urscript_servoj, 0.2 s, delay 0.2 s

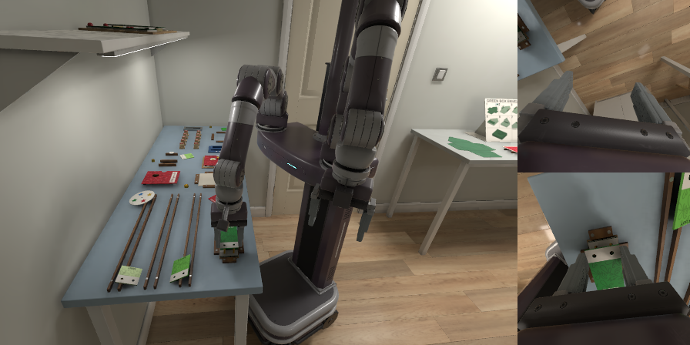R joints -43 53 19 68 0 40 158, 419 144 51, -1 0 -100, 90 -43 0, 51. L joints 41 0 20 123 0 36 -8, 272 373 219, 0 0 -100, -54 84 0, 94. Torso joints 722. Base. Camera 673 648 586, -49 -73 -48, -84 53 6
servoj([-0.7468, 0.9182, 0.3298, 1.1932, 0.0020, 0.7053, 2.7580]) # right
rq_move(115) # right
servoj([0.7156, 0.0084, 0.3476, 2.1501, 0.0031, 0.6288, -0.1417]) # left
rq_move(0) # left
set_torso([0.722])
set_base([0.000, 0.000, 0.0000])

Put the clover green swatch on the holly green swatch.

servoj([-0.7477, 0.9421, 0.3343, 1.1803, 0.0028, 0.6883, 2.7588]) # right
rq_move(137) # right
set_base([0.000, 0.000, 0.0001])
